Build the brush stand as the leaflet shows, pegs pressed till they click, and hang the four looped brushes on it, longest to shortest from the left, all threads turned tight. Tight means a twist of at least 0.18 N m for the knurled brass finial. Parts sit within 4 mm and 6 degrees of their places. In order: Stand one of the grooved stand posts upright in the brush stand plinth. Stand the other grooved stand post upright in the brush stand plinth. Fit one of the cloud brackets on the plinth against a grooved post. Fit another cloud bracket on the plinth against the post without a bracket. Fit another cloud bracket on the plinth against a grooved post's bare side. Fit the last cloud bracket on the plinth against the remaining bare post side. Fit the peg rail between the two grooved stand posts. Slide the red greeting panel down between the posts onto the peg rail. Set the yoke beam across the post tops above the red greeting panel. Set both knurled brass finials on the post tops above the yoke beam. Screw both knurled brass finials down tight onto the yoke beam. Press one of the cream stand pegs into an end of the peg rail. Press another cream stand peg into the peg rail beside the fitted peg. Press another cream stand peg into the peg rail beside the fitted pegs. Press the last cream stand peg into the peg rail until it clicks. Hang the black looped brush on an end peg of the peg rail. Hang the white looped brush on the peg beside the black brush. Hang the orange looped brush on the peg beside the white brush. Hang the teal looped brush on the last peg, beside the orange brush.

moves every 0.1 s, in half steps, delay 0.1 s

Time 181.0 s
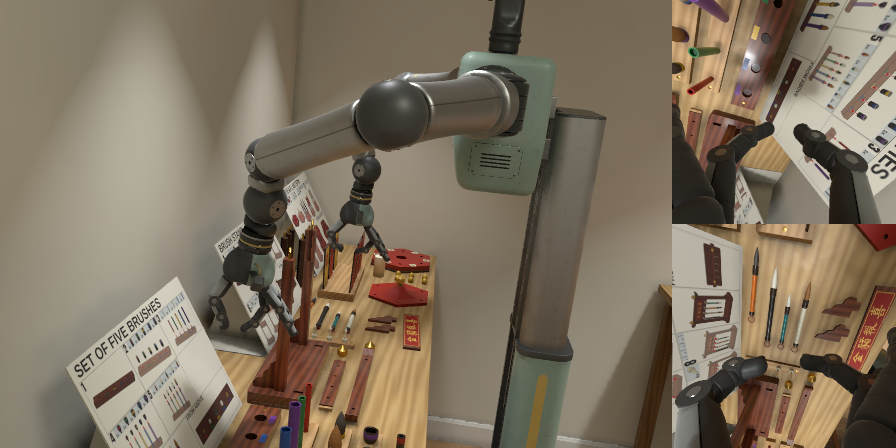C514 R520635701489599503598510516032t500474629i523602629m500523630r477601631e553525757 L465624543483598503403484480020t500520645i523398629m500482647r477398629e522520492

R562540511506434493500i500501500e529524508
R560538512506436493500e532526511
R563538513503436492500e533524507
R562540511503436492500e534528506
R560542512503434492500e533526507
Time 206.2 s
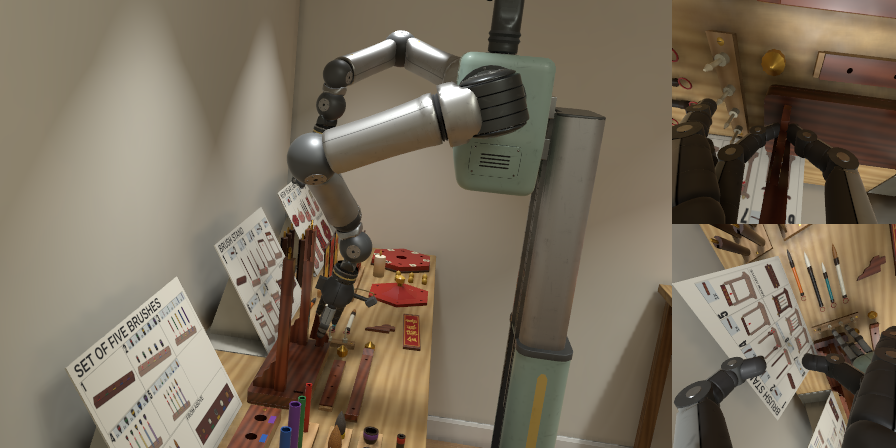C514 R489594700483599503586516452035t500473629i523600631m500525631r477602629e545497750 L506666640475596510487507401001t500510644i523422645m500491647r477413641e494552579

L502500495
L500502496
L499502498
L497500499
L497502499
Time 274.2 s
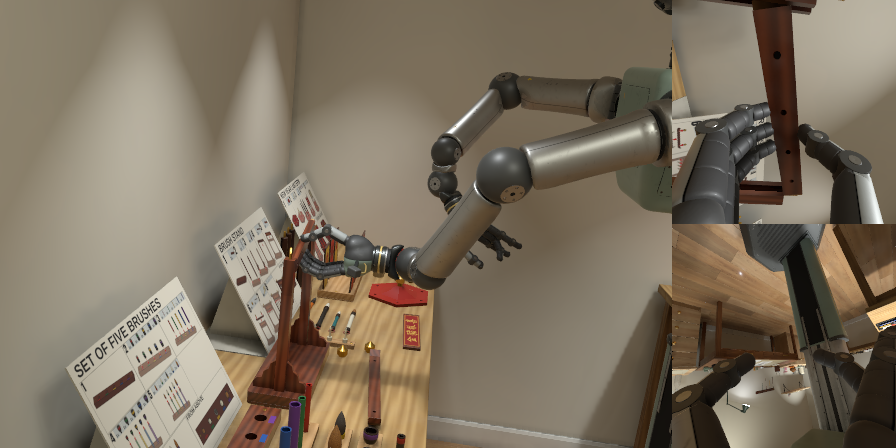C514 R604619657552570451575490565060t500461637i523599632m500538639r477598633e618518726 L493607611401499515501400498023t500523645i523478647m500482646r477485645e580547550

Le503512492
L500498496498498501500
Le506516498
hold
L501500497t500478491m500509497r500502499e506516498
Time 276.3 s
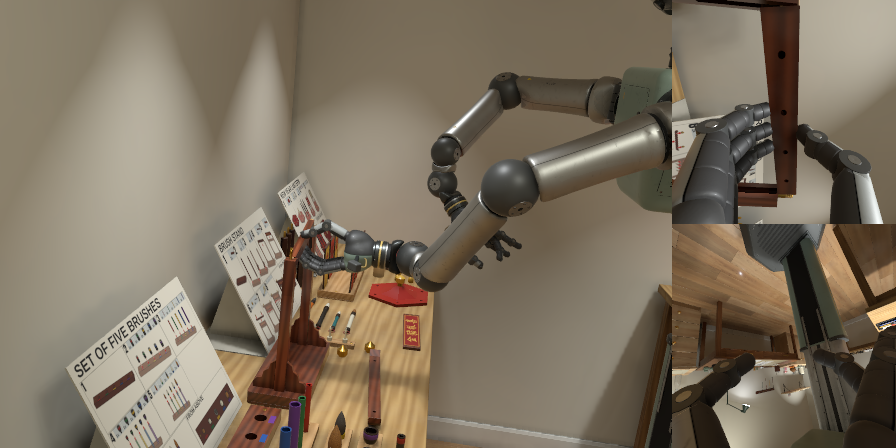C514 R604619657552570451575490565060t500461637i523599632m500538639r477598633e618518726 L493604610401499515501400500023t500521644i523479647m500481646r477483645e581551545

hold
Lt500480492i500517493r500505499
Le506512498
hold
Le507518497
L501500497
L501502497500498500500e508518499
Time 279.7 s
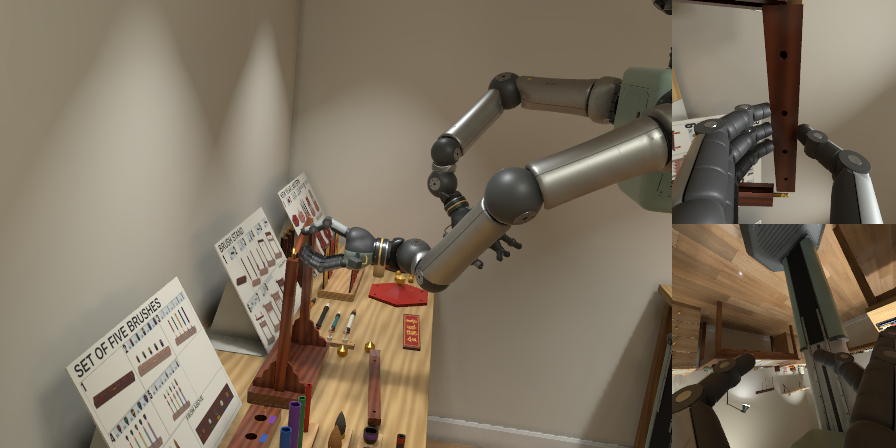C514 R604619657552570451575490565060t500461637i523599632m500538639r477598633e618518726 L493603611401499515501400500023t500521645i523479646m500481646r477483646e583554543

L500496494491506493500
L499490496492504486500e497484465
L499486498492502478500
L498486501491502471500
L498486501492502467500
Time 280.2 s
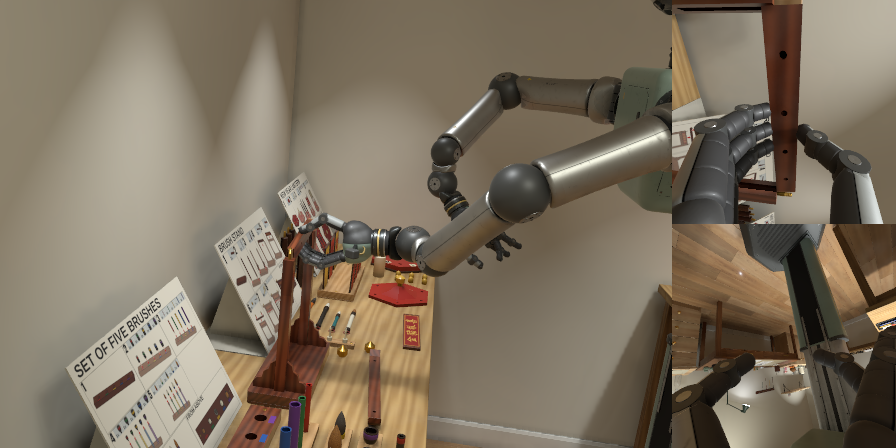C514 R604619657552570451575490565060t500461637i523599632m500538639r477598633e618518726 L492601610403513519488401508023t500521645i523479646m500481646r477483646e583551534

L497490499493500464500
L497490499493500464500
L499492498494502466500
L501492497494502468500m500512496
L501494497494500472500
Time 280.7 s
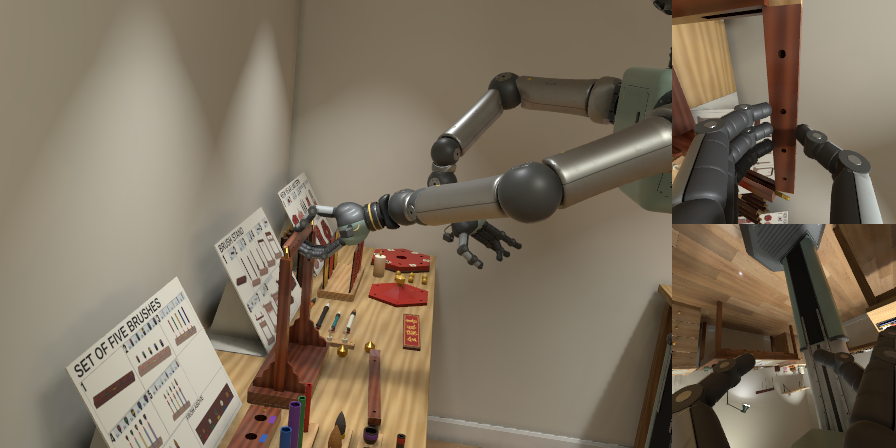C514 R604619657552570451575490565060t500461637i523599632m500538639r477598633e618518726 L491600611412543518459410513013t500515642i523484644m500484645r477484646e584548524

L501498497496500482500t500490496i500504500m500506498r500508497
L502500499i500501502m500505499r500508498
Lt500511507i500490506m500495503r500497502
Lt500509507i500494505m500499503r500497503
Lt500507506i500498503r500499503
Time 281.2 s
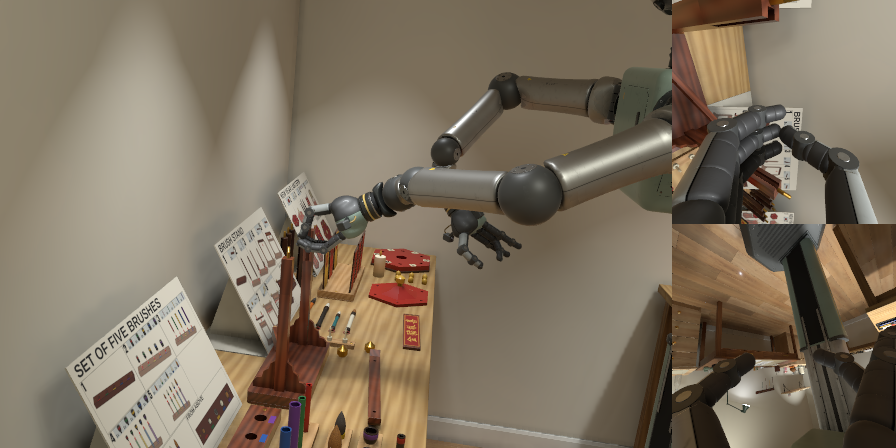C514 R604619657552570451575490565060t500461637i523599632m500538639r477598633e618518726 L491600611417552517450415515000t500506640i523490644m500489645r477490644e584550525

Lt500501503m500503501
Lt500498501i500505500m500504500r500504500
Lt500496500i500504500m500505500r500505500
Lt500495500i500504500m500505500r500505500
Li500504500m500505500
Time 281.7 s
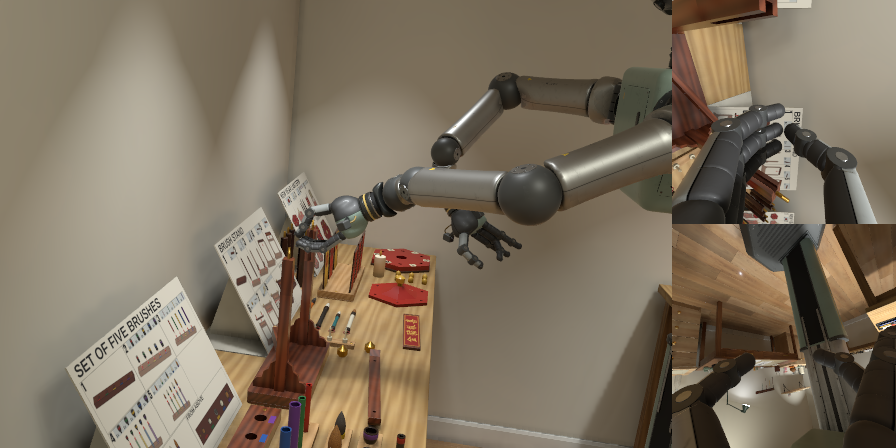C514 R604619657552570451575490565060t500461637i523599632m500538639r477598633e618518726 L491600611417552517450415515000t500509645i523492646m500492647r477493646e584550525

Lt500493497i500504498m500504498r500503498
Lt500489495i500506498m500506497r500505498
Lt500496498i500502499m500503498r500501499
Li500500501m500503499r500500501
Lm500504499r500498501
Lr500499501 B503499500
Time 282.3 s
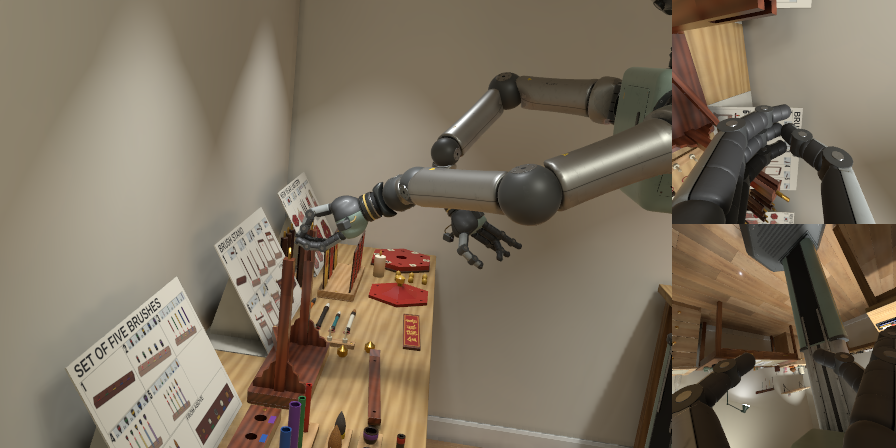C514 R604619657552570451575490565060t500461637i523599632m500538639r477598633e618518726 L491600611417552517450415515000t500506644i523497645m500492647r477497645e584550525

B509496500
B518492500
B526489500
B533486500
B539483499
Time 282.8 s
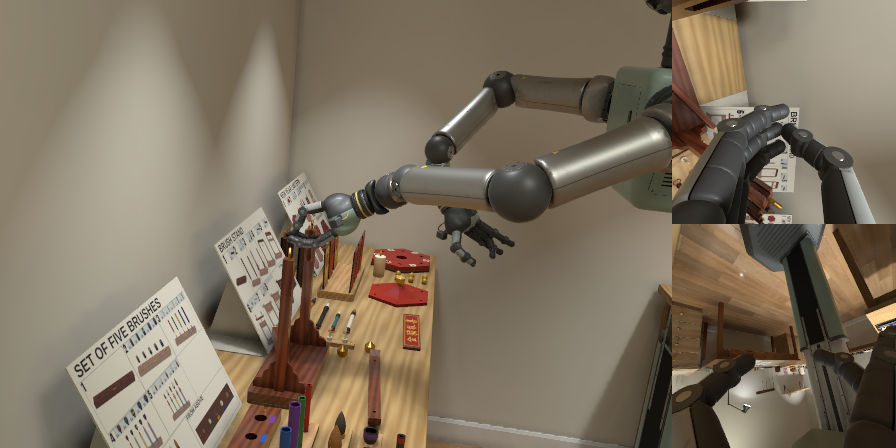C514 R598619660551571451575490565060t500461637i523599632m500538639r477598633e611518730 L485599614416552517450415515000t500506644i523496646m500492647r477496646e578550529

B544481499
B548480500
Lt500498499 B549480500
B549479499
B547480499
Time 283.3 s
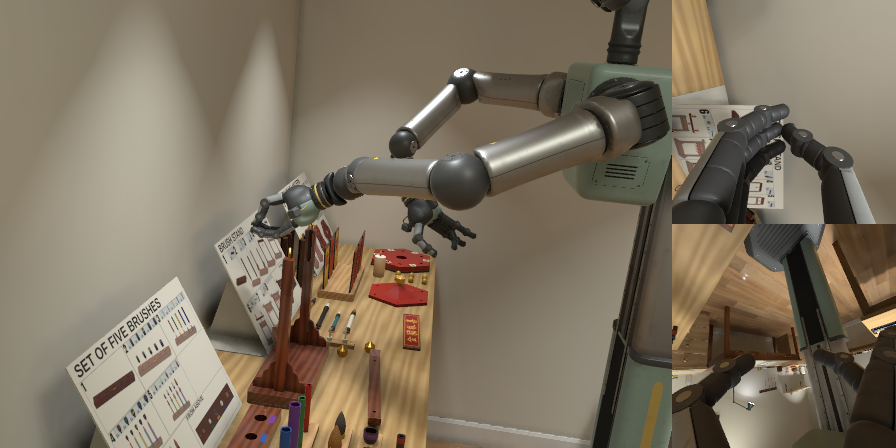C514 R576619675552570451575490565060t500461637i523599632m500538639r477598633e589518744 L462600629417552517450415516000t500506644i523496646m500492647r477496646e556550543

Lt500498499m500503499 B544482500
B540484500
B534485500
B526488500
B519492500
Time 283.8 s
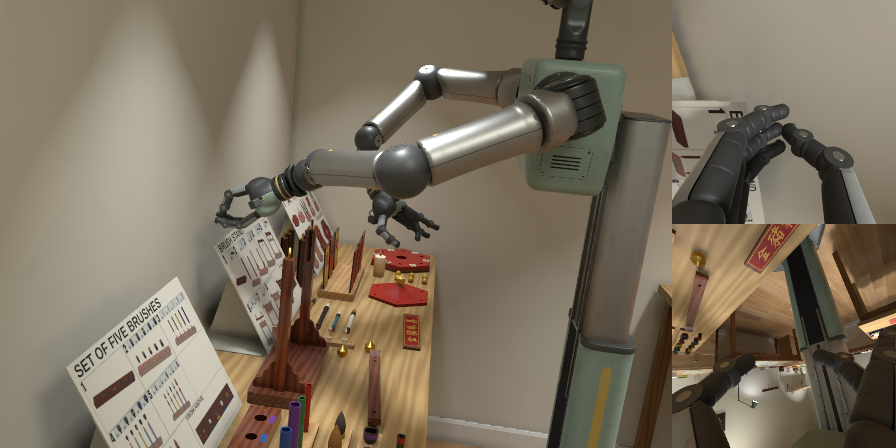C514 R554620688552570451575490565060t500461637i523599632m500538639r477598633e569518757 L441600642417553517450415516000t500506644i523496646m500492647r477496646e535550556

B511496499
hold
hold
hold
hold
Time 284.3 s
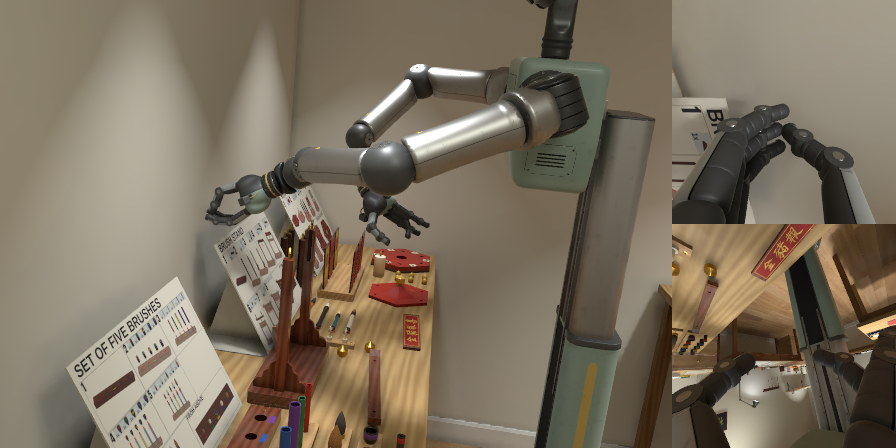C514 R550619691551570451576490565060t500461637i523599632m500538639r477598633e564518761 L437600645417552518450415516000t500506644i523496646m500492647r477496646e530550559

hold
hold
hold
hold
hold
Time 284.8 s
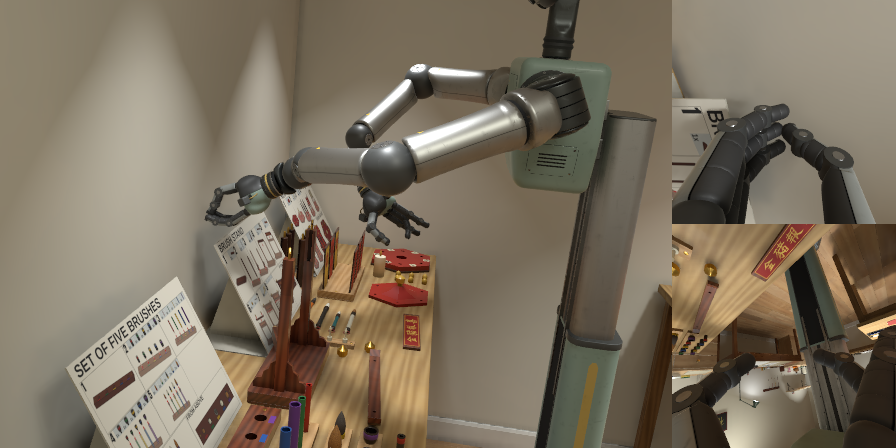C514 R550620691552570451576490565060t500461637i523599632m500538639r477598633e564518760 L436600645417552518450415516000t500506644i523496646m500492647r477496646e529550559

hold
L507504495501494487500t500500499i500498500m500502499r500498500
L515514490500490472500t500507501i500491501m500495500r500491501
L538536475499486464500t500516501i500484501m500487500r500484501
L559558458498482460500t500519500i500484500m500488499r500484500
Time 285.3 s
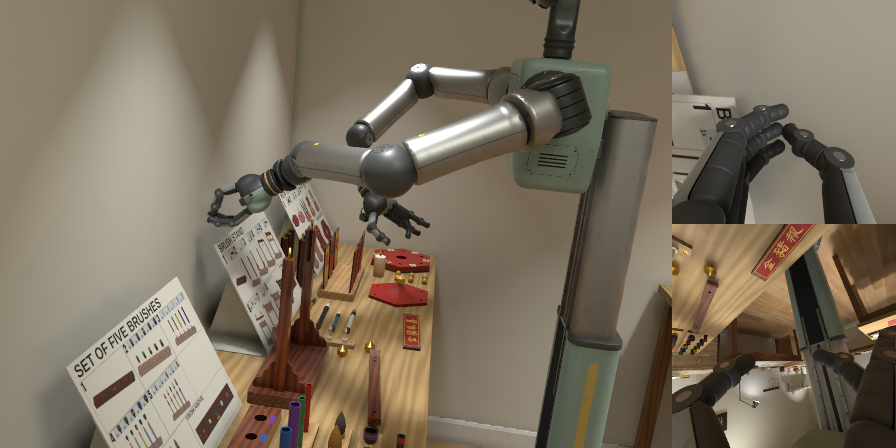C514 R550619691551570451576490565060t500461637i523599632m500538639r477598633e564518760 L438601645421560515442420513000t500508644i523494646m500491647r477494646e530552561

L570570452497480458500t500515500i500485500m500487500r500485500
L571572450495480459500i500491500r500491500
L569572450495482459500t500505500
L569572450495482459500
L570574452495480459500
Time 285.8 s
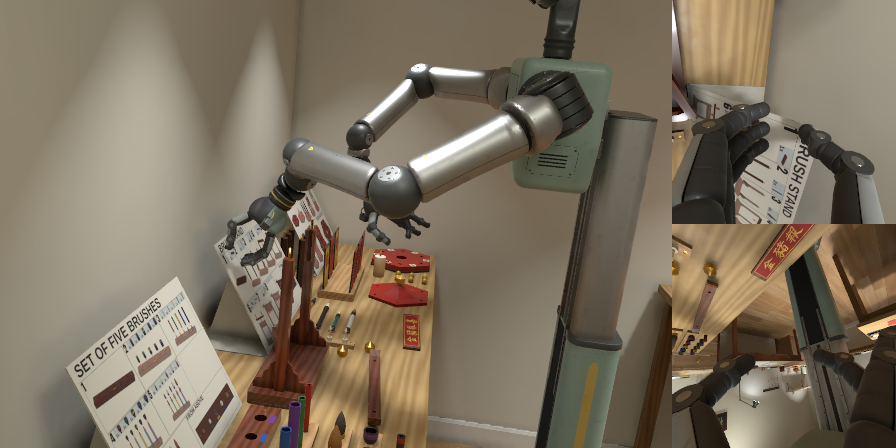C514 R550619691551570451576490565060t500461637i523599632m500538639r477598633e564518760 L455620632447585502415447503032t500525645i523476647m500476647r477476647e534562566

L568574453495480459500
L570576452494480457500e491492521
L569572450495482459500e478468508
L564572450496482461500e480468510
L559576452497482465500e484482521
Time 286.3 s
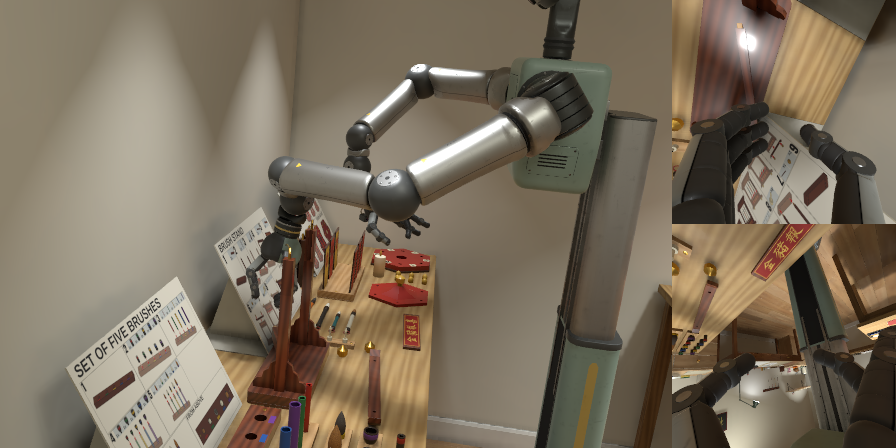C514 R550619691551570451576490565060t500461637i523599632m500538639r477598633e564518760 L474641620483598492402482488034t500527645i523475647m500476647r477475647e534563570

L541572467497488475500e490490525
L520562484498494488500e496500529
L505548496e500506528
L504538499
L504518499
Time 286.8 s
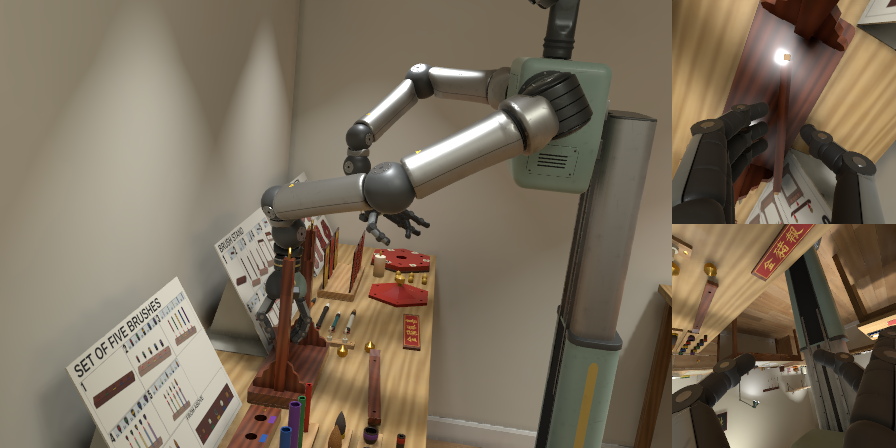C514 R550619691551570451576490565060t500461637i523599632m500538639r477598633e564518760 L483659612502599489402500479034t500527645i523475647m500476647r477475647e532562574

hold
L502498499
hold
hold
hold
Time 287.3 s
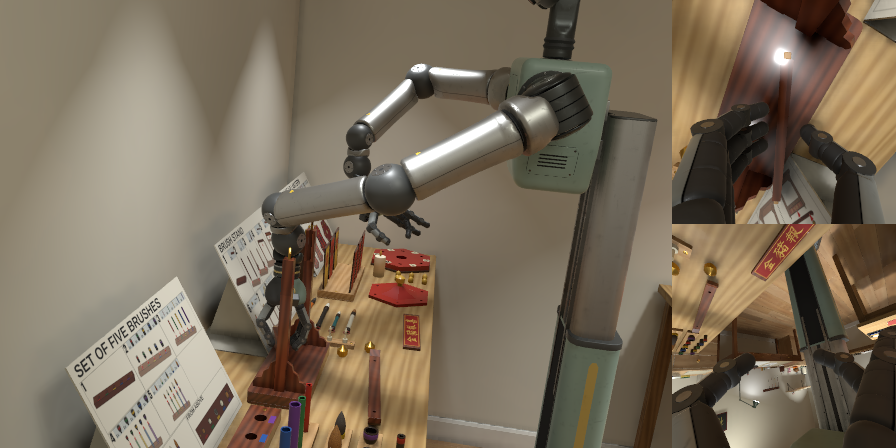C514 R550619691551570451576490565060t500461637i523599632m500538639r477598633e564518760 L483662613502599489402500479034t500527645i523475647m500476647r477475647e533562575

hold
L506516498
L507534495
L507542495
L504538499
L503522501
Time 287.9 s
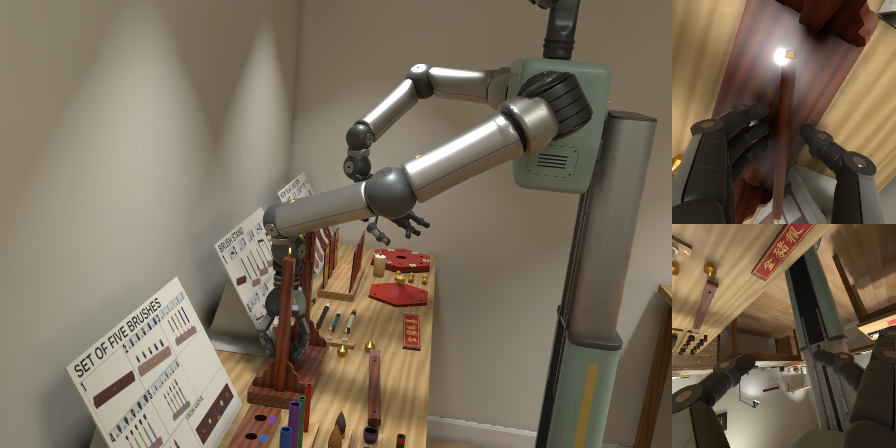C514 R550619691551570451576490565060t500461637i523599632m500538639r477598633e564518760 L484669612502599489402500479034t500527645i523475647m500476647r477475647e534564578

hold
L504498499
Lt500498500i500502500m500503500r500502500
L503498497t500495500i500506500m500506500r500505500
hold
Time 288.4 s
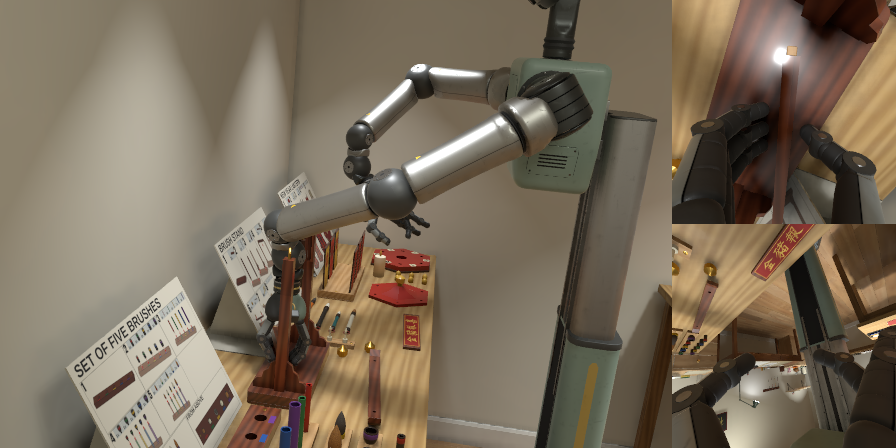C514 R550619691551570451576490565060t500461637i523599632m500538639r477598633e564518760 L484671612502599489402500479032t500526645i523476647m500477647r477476647e534565579

Lt500495500i500506500m500506500r500505500
Lt500495500i500506500m500506500r500505500
Lt500495500i500506500m500506500r500505500
Lt500495500i500506500m500506500r500505500
Lt500495500i500506500m500506500r500506500
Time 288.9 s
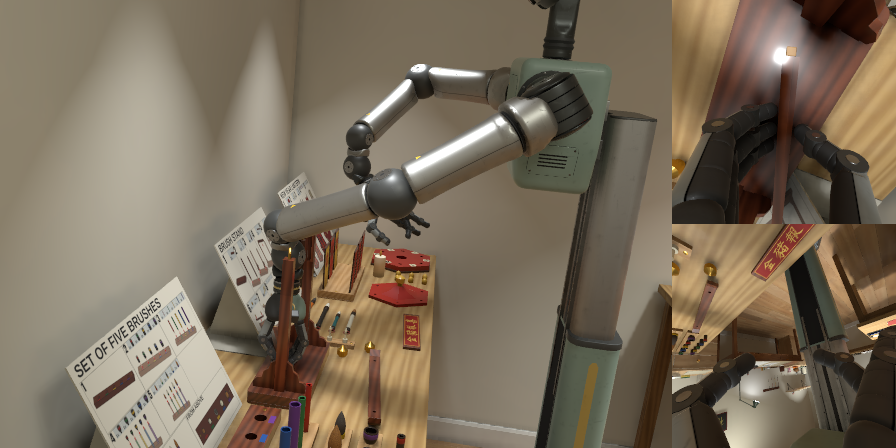C514 R550619691551570451576490565060t500461637i523599632m500538639r477598633e564518760 L484671612502599489402500479016t500519645i523485647m500485647r477483647e534565579

Lt500495500i500506500m500506500r500506500
Lt500498500i500506500m500502499r500506500
Lt500501500i500501499r500506500
Lt500490496i500506497m500507497r500505498
Lt500479490i500510495m500512495r500509495
Lt500471485i500514494m500515494r500513493
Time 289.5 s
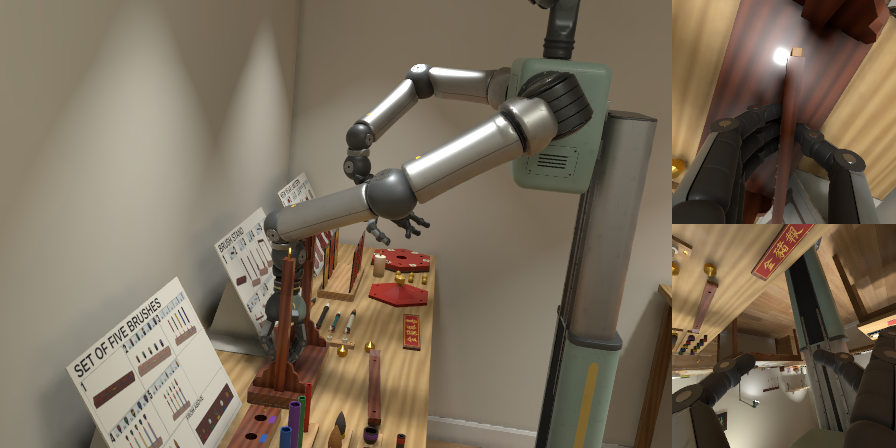C514 R550619691551570451576490565060t500461637i523599632m500538639r477598633e564518760 L484671612502599489402500479011t500518645i523490647m500489647r477489648e534565579

hold
Lt500474486i500514494
Lm500515494
hold
hold
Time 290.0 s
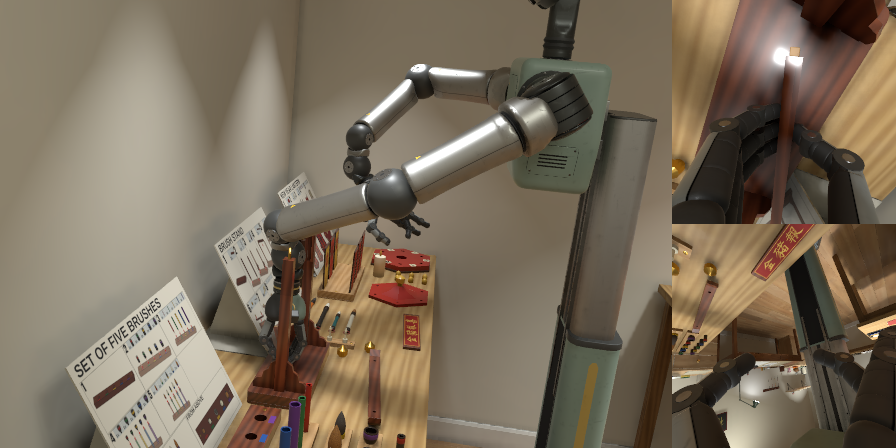C514 R550619691551570451576490565060t500461637i523599632m500538639r477598633e564518760 L484671612502599489402500479008t500515644i523490647m500490647r477489647e534565579

hold
hold
L503498501502500499500
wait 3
L504486499
L504474499
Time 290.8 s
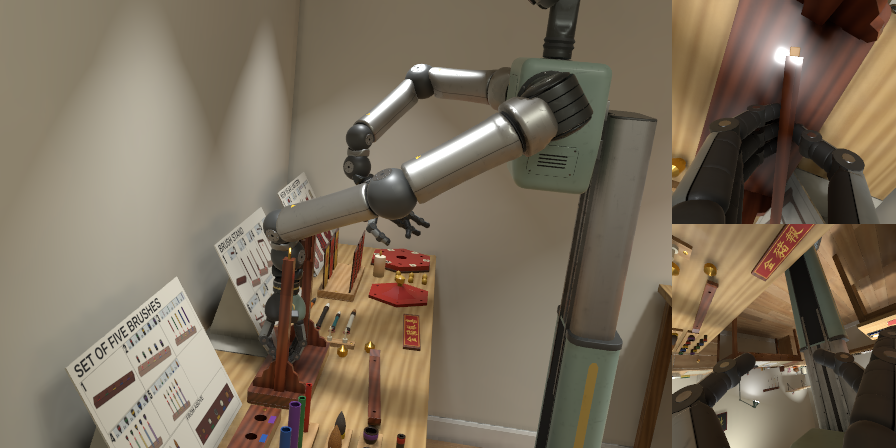C514 R550619691551570451576490565060t500461637i523599632m500538639r477598633e564518760 L484671612503599490402500479008t500515644i523490647m500489647r477489647e534565580

L503464497
L503452497
L502428499
L502408499500500500500e478456476
L502396499e471436475
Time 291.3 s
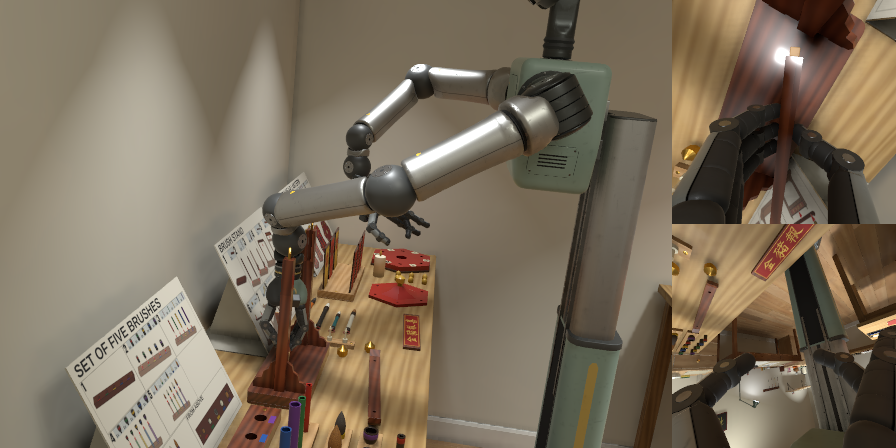C514 R550619691551570451576490565060t500461637i523599632m500538639r477598633e564518760 L484660612502599490402500479008t500515644i523490647m500489647r477489647e533562573

L500390500500500500500e464414477
L502392499e462396480
L503390497e468392484
L503386497e476388488
L504390499e480392499
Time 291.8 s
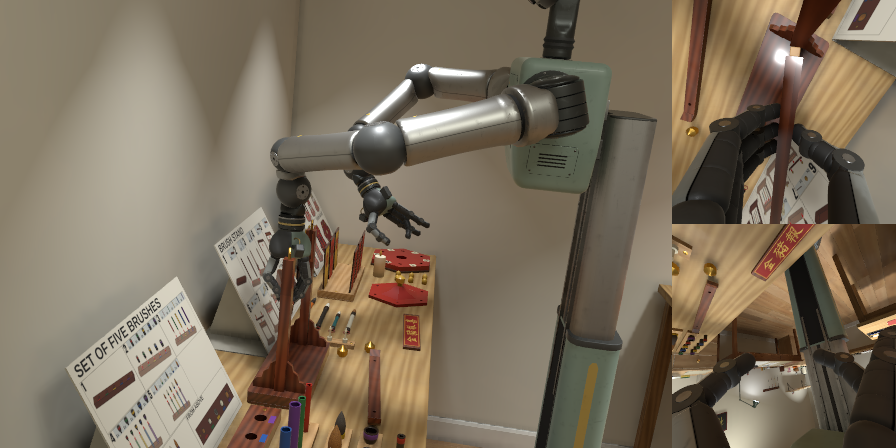C514 R550619691552570451576490565060t500461637i523599632m500538639r477598633e564518760 L484631613501600490402499479008t500515644i523490647m500489647r477489647e524539565

L501386497e487392501
L501390497t500475487r500514493e496402501
L502388499e501404504
L504394499e506406511
L502408499e509414514
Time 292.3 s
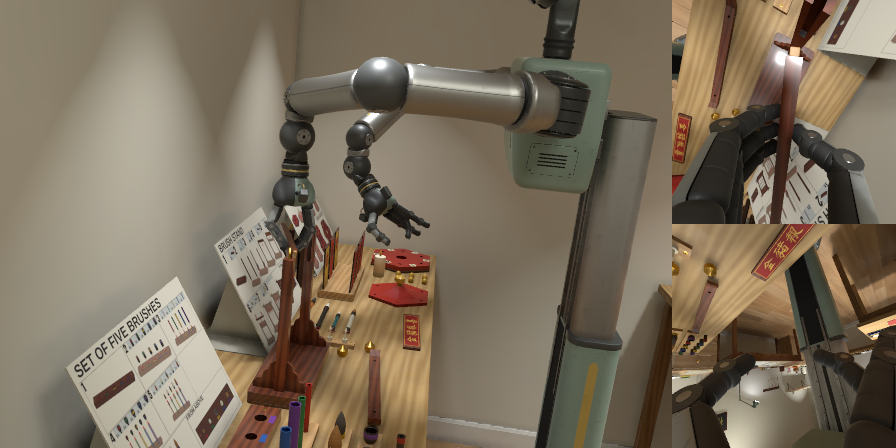C514 R550620691551570451576490565060t500461637i523599632m500538639r477598633e564518760 L484602612502599490402500479008t500515644i523490647m500489647r477489646e523511562

L502432499e510432515
L502460499e506458515
Le501488508
hold
hold
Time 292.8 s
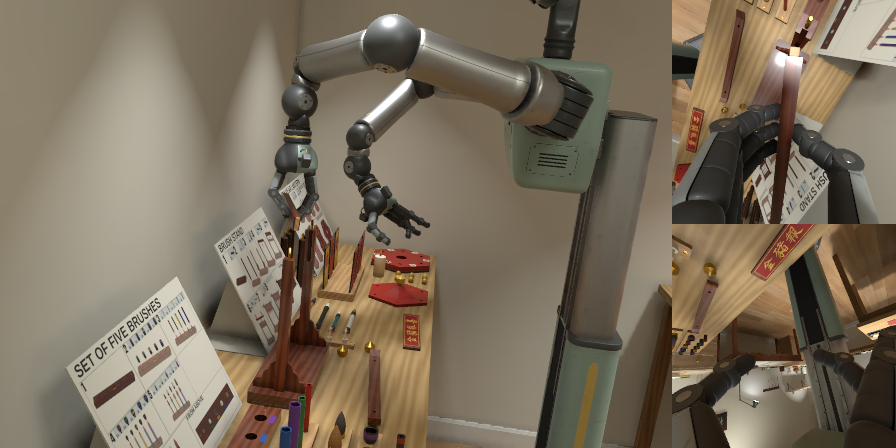C514 R550619691551570451576490565060t500461637i523599632m500538639r477598633e564518760 L484587612502599490402500479008t500515644i523490647m500489647r477489646e525496563

hold
hold
L499514509506500500500e498504505
L494534519515498499500e497508503
L491554527523498498500e495522498
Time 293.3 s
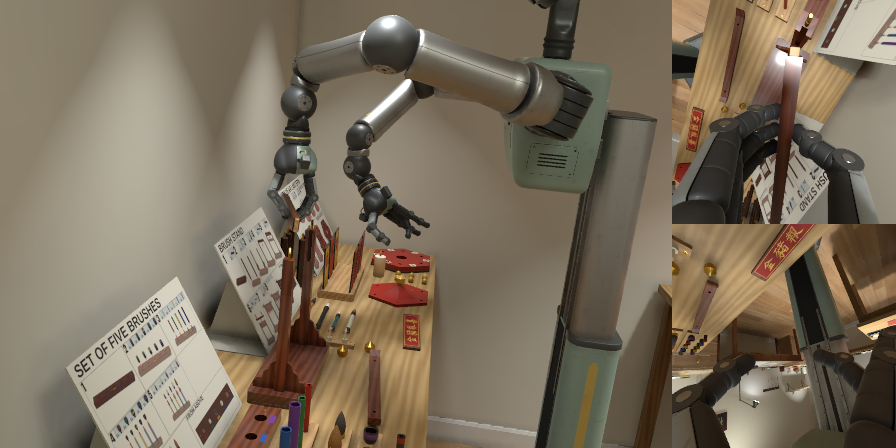C514 R550619691551570451576490565060t500461637i523599632m500538639r477598633e564518760 L484589613503600492402501479008t500515644i523490647m500489647r477489646e525496563

L489564532527498498500
L490558530525498499500
L493544522521500499500
L498522511513500499500
hold
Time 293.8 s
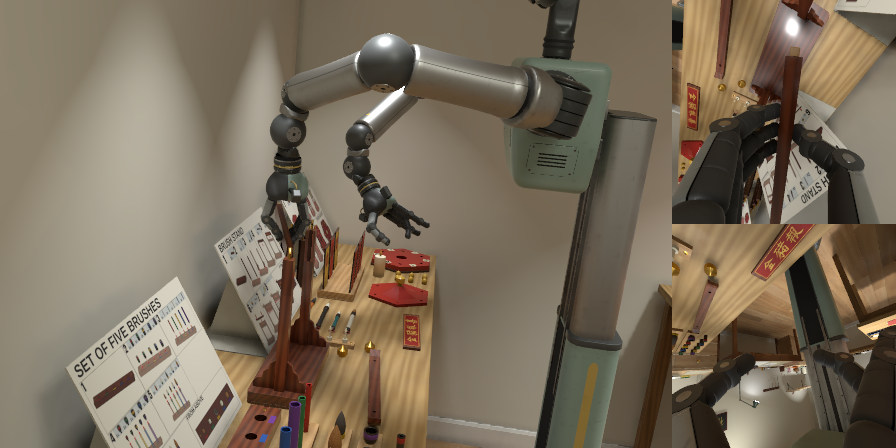C514 R550619691551570451576490565060t500461637i523599632m500538639r477598633e564518760 L481603621505599512403507478008t500515644i523490647m500489647r477489646e524505560

hold
hold
L496480500498504511500
L491458499495510521500
L487436499490516531500
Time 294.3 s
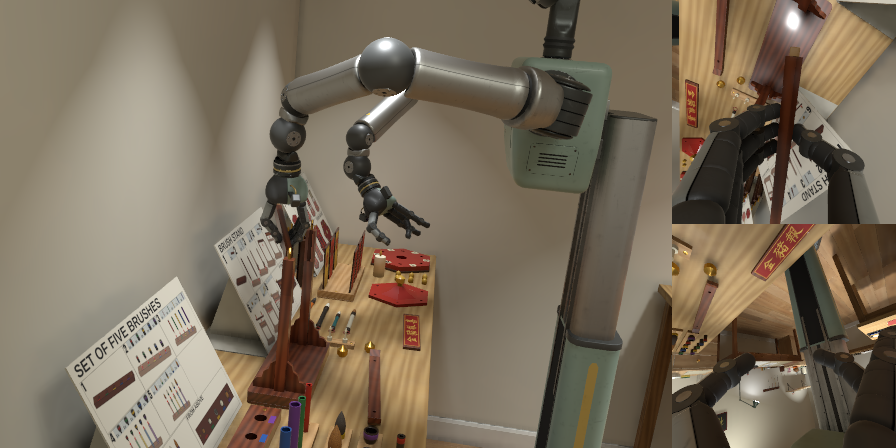C514 R550619691551570451576490565060t500461637i523599632m500538639r477598633e564518760 L480603622502599513402505479008t500515644i523490647m500489647r477489646e524505559

L484426497488518537500
L485432499489516534500
L490450497490512525500e508464505
L493472498
L498490501500502504500
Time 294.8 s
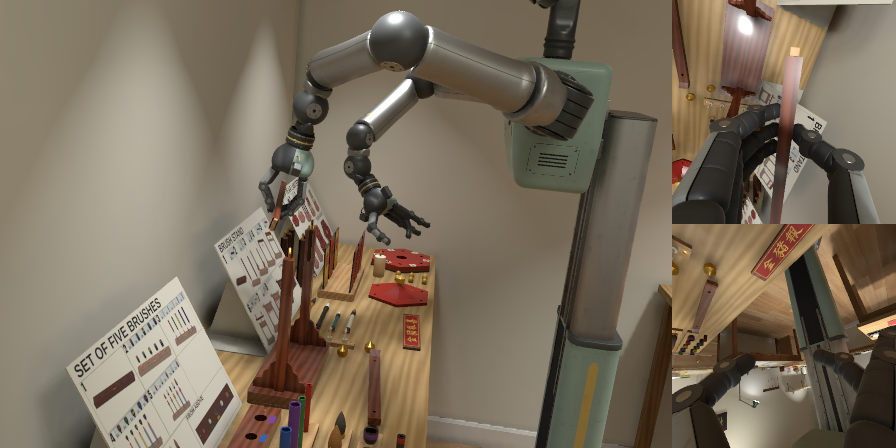C514 R550619691551570451576490565060t500461637i523599632m500538639r477598633e564518760 L475587621475597505403476494008t500515644i523490647m500489647r477489646e528493557

hold
L503500497500500500500
hold
hold
hold
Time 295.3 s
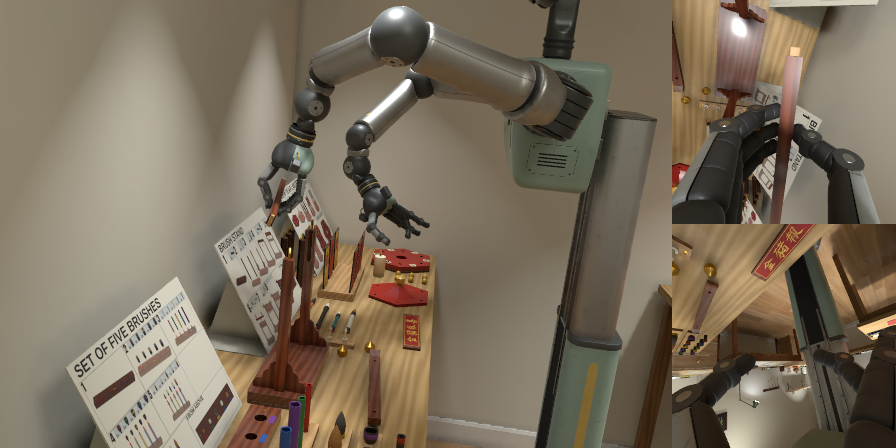C514 R550619691551570451576490565060t500461637i523599632m500538639r477598633e564518760 L474586621474596505404474495008t500515644i523490647m500489647r477489646e528492557

hold
hold
B496502500
L504498499i500515493 B486506500
B471513500
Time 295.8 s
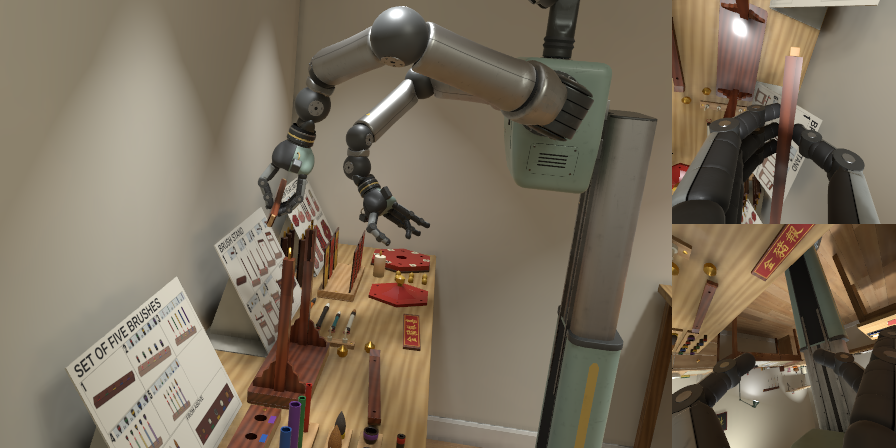C514 R550620691552570451576490565060t500461637i523599632m500538639r477598633e564518760 L475586621474596505403474495008t500515644i523490647m500489647r477489646e528492556

B459518501
B452521501
B454520501
B460518501
B473512500
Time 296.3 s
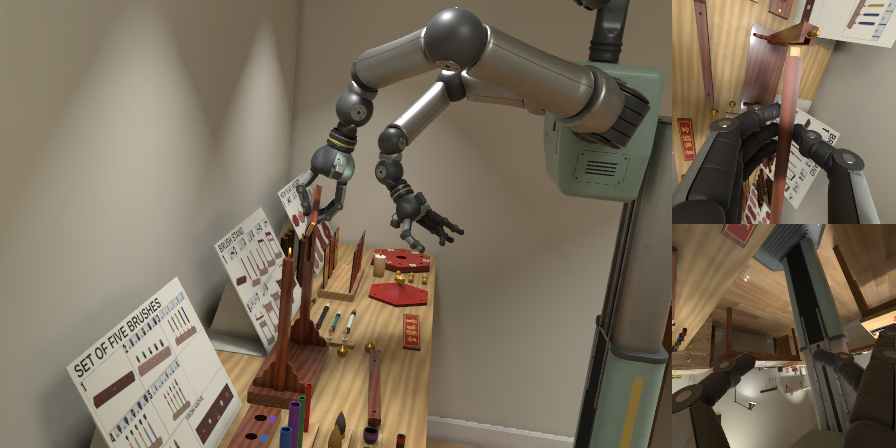C514 R573619676551571451575490565060t500461637i523599632m500538639r477598633e584518748 L498585606473596505404473495008t500515644i523490647m500489647r477489646e548492543

B488505500
hold
hold
hold
hold
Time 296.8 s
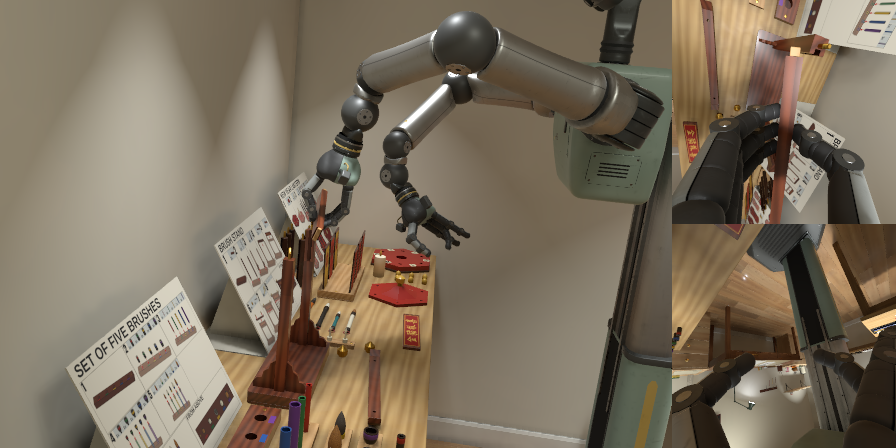C514 R574620675552570451575490565060t500461637i523599632m500538639r477598633e589518743 L499587605474597505403475495008t500515644i523490647m500489647r477489646e554493540

hold
hold
hold
hold
hold
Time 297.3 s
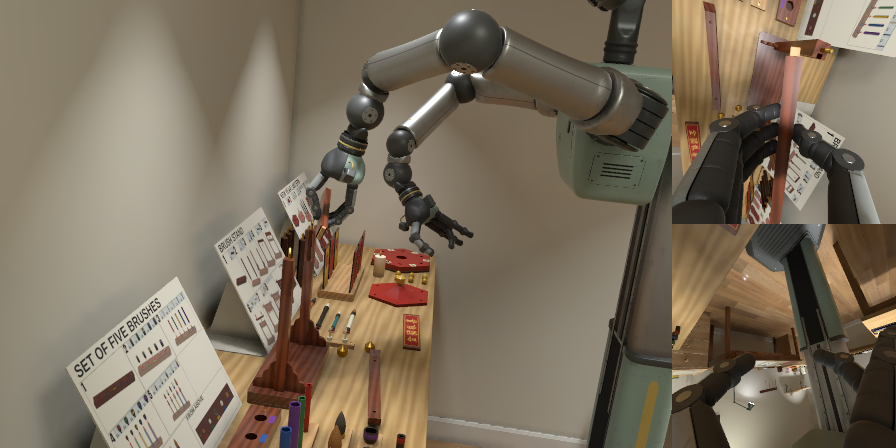C514 R576619674551570451575490565060t500461637i523599632m500538639r477598633e590518743 L501586603474596505404474495008t500515644i523490647m500489647r477489646e554492539

R485496484503514503500t500498502m500501502 L498502501495504508500
R471490464508532505500t500497506m500505507 L495502498490510519500
R454486447514548508500t500493508m500508508 L490506497483514530500
R441486435517558511500t500491507m500510506 L487510499481516535500
R431486430519564510500t500488504m500510502 L485512499482514532500
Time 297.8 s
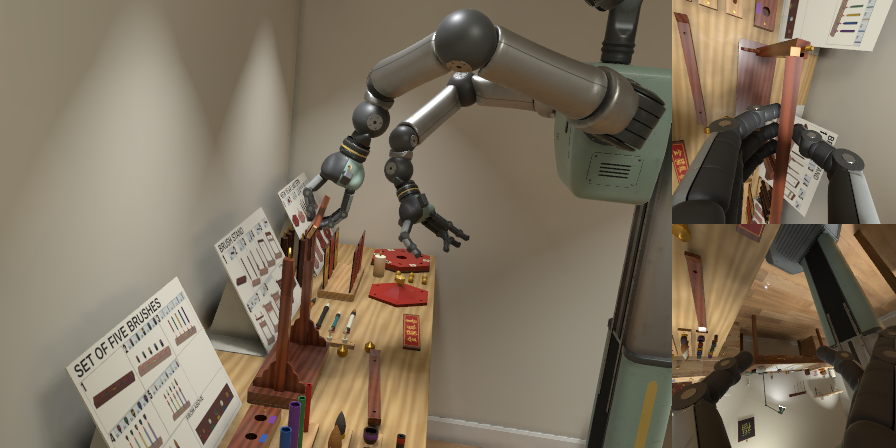C514 R567618665535576445590489542072t500456642i523599632m500545645r477598633e593520746 L498587604459591499409459505008t500515644i523490647m500489647r477489646e554492542

R427486427517566511500t500487501m500510500 L487510499486512525500
R427486425515568511500t500490500m500509500 L493506498492506514500t500476488r500515493
R430486424515568511500e469510469
R430484422509568512500e458508456
R430486422501566515500
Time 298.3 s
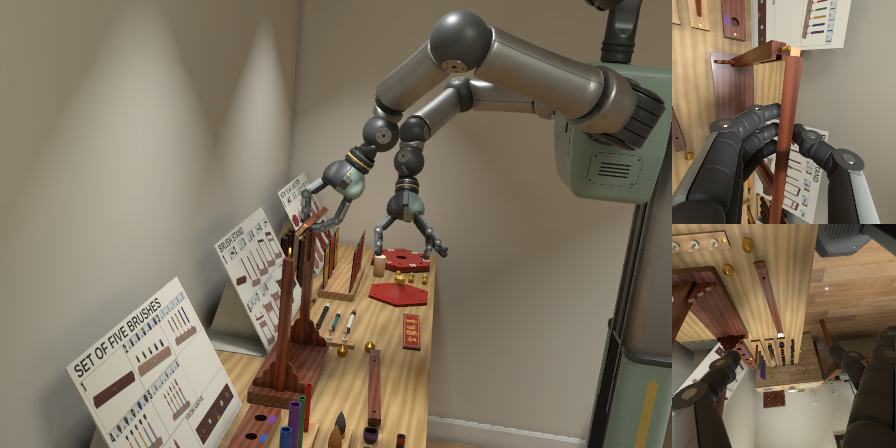C514 R546615646493585448598497481098t500442645i523599632m500557647r477598633e590524743 L495589604446584494416447515008t500515644i523490647m500489647r477489646e552492546

R430488422495566515500 L504496499
R429488424489566517500
R429488426486564518500
R431488426484564519500
R431490426484564519500
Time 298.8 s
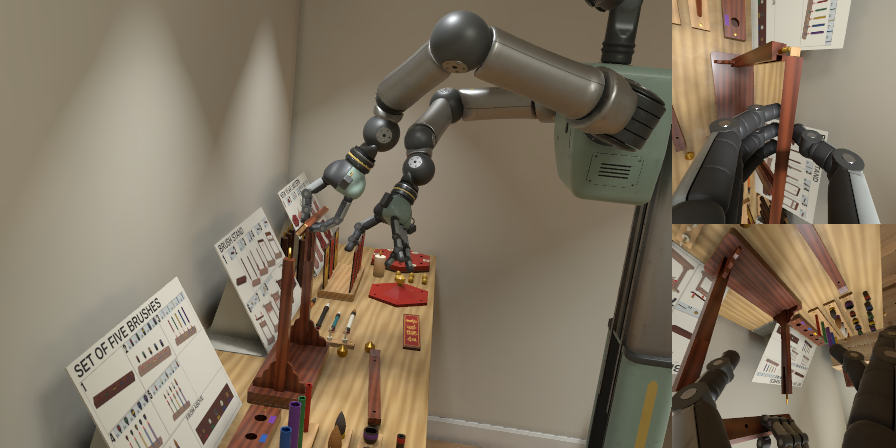C514 R526611626452577458569504428099t500441645i523599632m500558647r477598633e580532729 L495589603446584494416447515008t500515644i523490647m500489647r477489646e552492546

R431490426484564519500e462548393
R444492438487552518500
R460492451490538514500
R481496477495520508500
R496498495
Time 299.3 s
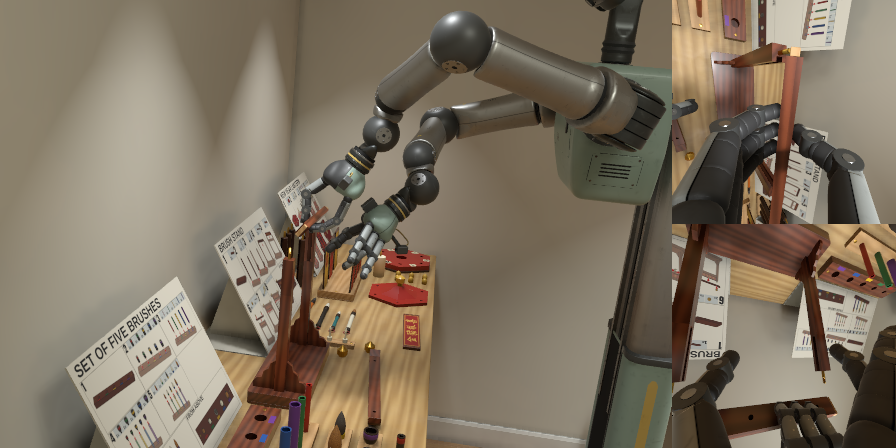C514 R510609609427565478529500404100t500441645i523599632m500558647r477598633e572543705 L495589603446584494416447515008t500515644i523490647m500489647r477489646e552492546

hold
R503498503500500500500
hold
R504500499
hold
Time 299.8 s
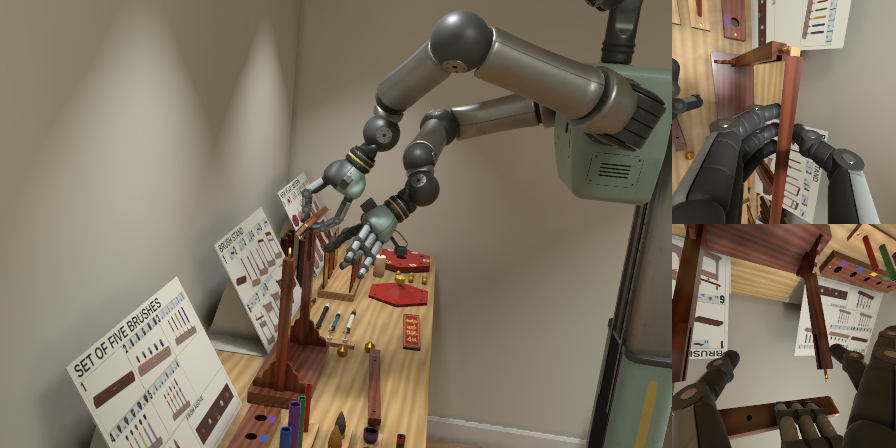C514 R510609610426564479527499404100t500441645i523599632m500558647r477598633e572544703 L495589603446584494416447515008t500515644i523490647m500489647r477489646e552492546

hold
L494506500503498501500
L483516500503496501500
L480522499503496501500
L485524501
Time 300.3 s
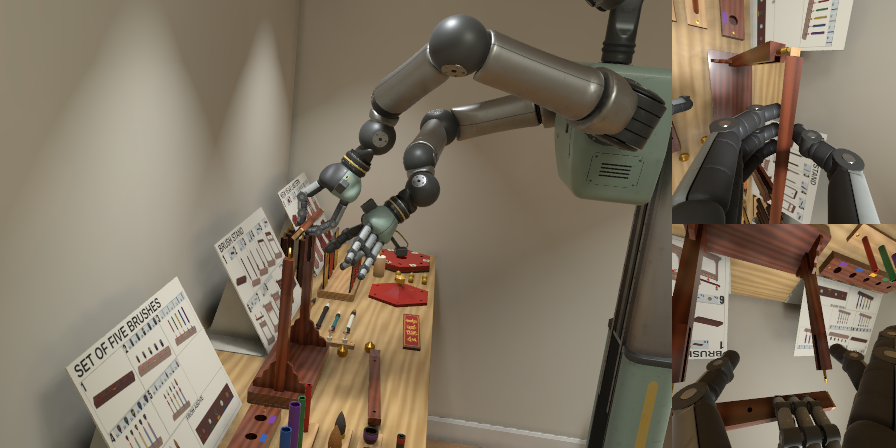C514 R510609609426564479528500404100t500441645i523599632m500558647r477598633e572545703 L492592603446584494416447513008t500515644i523490647m500489647r477489646e552494546

L492520501501498502500
L498514501
hold
L503498503
hold
